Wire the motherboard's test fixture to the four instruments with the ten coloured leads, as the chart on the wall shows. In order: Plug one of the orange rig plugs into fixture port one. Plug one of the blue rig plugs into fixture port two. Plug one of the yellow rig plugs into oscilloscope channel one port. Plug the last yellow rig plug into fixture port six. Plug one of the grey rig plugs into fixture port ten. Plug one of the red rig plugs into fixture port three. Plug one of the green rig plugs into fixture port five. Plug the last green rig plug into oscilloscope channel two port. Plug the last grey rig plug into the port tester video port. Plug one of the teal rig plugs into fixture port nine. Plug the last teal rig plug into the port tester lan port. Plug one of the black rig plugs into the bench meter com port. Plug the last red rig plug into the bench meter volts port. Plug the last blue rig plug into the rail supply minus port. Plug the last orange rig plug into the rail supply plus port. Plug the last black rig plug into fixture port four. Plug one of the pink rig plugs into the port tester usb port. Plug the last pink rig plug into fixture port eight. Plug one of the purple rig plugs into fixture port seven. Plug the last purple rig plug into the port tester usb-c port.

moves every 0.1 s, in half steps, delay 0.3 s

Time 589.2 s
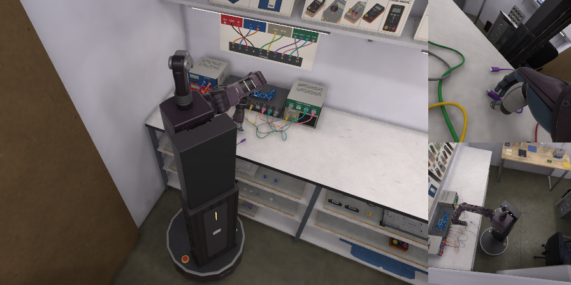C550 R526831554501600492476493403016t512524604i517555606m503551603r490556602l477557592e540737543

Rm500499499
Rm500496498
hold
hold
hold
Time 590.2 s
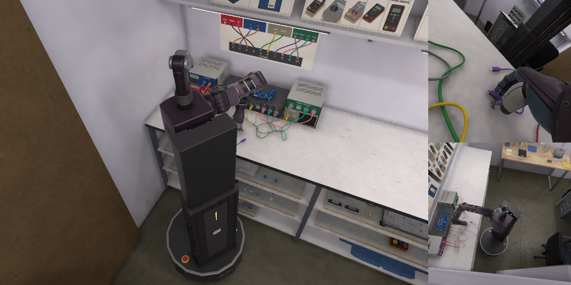C550 R526830554502600492476493403016t512525604i517554605m503554605r490554602l477555592e540737543

R497504510488502504500t500499500i500499500m500499500
R499508506492502503500t499496501
R498510500
R500508498
R499506496
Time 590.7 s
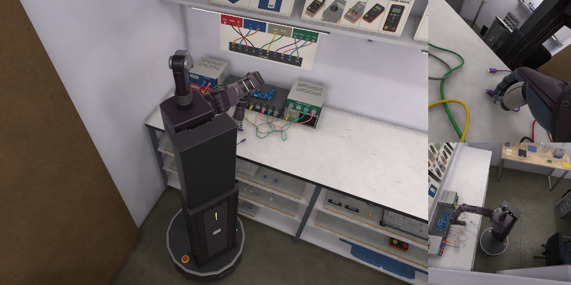C550 R526829556499599485475485404004t513533603i517549605m503550605r490552602l477553592e538738544

R498504496
R497504492m500501500
R497502490
R497502490m500501501
R497504490m500502501
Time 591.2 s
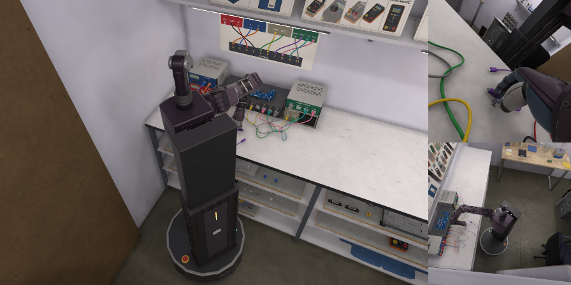C550 R526830555499599484475484405010t512528604i517551605m503550605r490552602l477553592e536740544

R496504488i500502500
R496506488i501503501m500503502
R496508488i501504501
R497510490m500504503
R497510492i500501500m499506504
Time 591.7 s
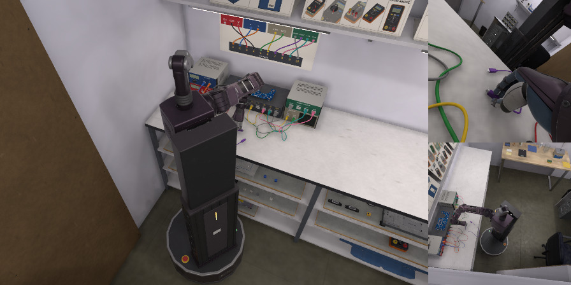C550 R525830553499599484475484405008t512528604i517549604m504549604r490552602l477553592e537740544

R497512492504500498500i499499500m499509505
R497512490506500497500m499511506
R497512490508500497500
R497512492510500497500m499516508
Rm499518509
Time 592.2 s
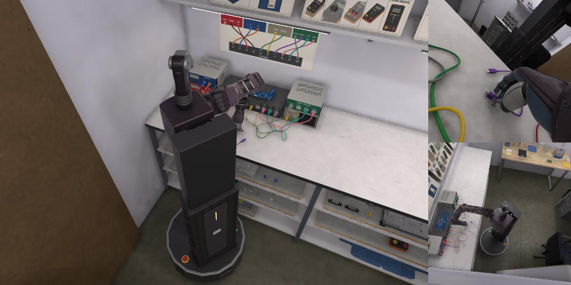C550 R525831552499599485475485404007t512528604i518552605m504544601r490552602l477553592e538739543

Rm499520510
Rm499522511
Rm499524511
Rm499526511
R498506496m499528511
R498496498m499529511
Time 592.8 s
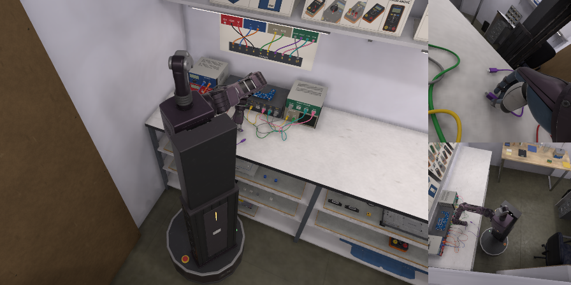C550 R525831551500600490474491404007t512527604i517551605m504542600r490552602l477553592e541737542

R500492498506498497500m499526508
R499478496517498494500m500493498
R496478488529500492500m500484496
R496480486537502491500m501484496
R496486486537502491500m501490496
